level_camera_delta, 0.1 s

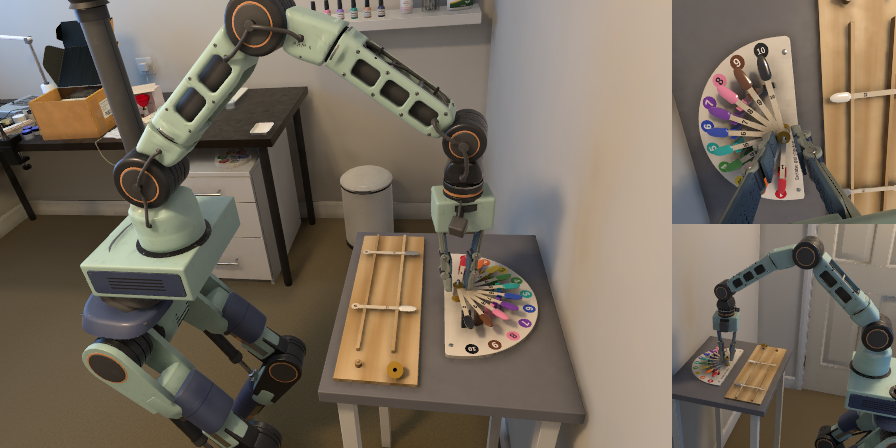R 168 591 704, 0 100 0, -100 0 2, 25. Base. Camera 648, -5 54 84, 100 10 0

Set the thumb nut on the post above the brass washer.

R500493500500500500507 B500500500
